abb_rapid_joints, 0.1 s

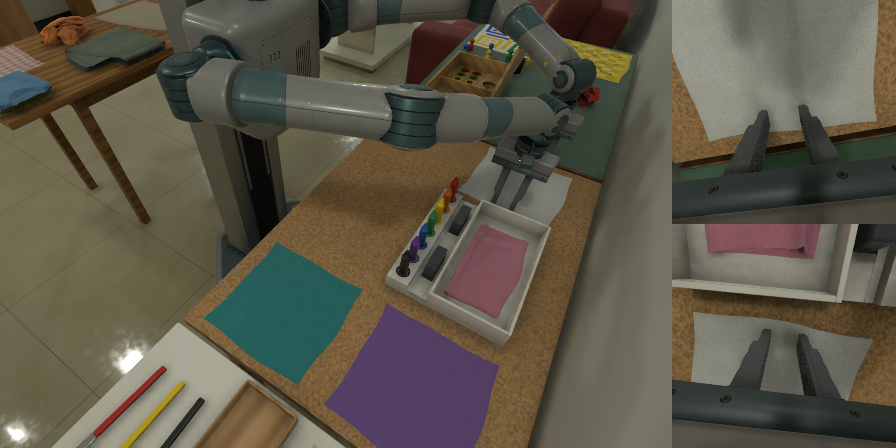R joints 94 -12 -111 51 -73 76 -27, 676 152 14, 0 0 -100, -100 5 0, 36. L joints 94 44 -105 81 -86 78 123, 692 344 19, 1 0 -100, -100 5 -1, 40. Torso joints 574. Base. Camera 685 -657 711, -36 55 -76, 83 55 0
T_ROB_R: MoveAbsJ [93.8,-12.4,-110.6,50.5,-73.4,76.0,-26.7], vmax, fine, tool0;
T_ROB_R: g_MoveTo 35.8;
T_ROB_L: MoveAbsJ [93.9,43.7,-104.8,80.8,-85.7,78.1,123.3], vmax, fine, tool0;
T_ROB_L: g_MoveTo 40.2;
Set_torso [574.2];
Set_base [0.0,0.0,0.0];

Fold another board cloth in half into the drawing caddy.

T_ROB_R: MoveAbsJ [93.6,-12.7,-110.6,49.7,-73.4,76.2,-27.1], vmax, fine, tool0;
T_ROB_R: g_MoveTo 35.7;
T_ROB_L: MoveAbsJ [93.4,43.4,-104.9,80.3,-85.5,78.2,123.0], vmax, fine, tool0;
T_ROB_L: g_MoveTo 36.2;
Set_torso [572.8];
Set_base [0.1,0.0,0.0];
